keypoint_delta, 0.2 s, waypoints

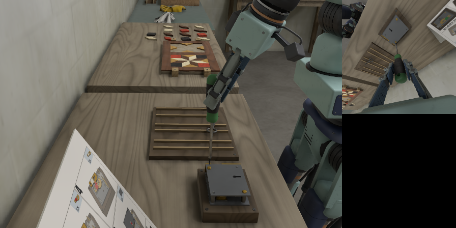R 100 277 631, -35 91 22, -54 0 -84, 32. Base. Camera 520, 1 46 89, 100 -1 0

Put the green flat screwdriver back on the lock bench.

R501484501489500487507500509 B500500500
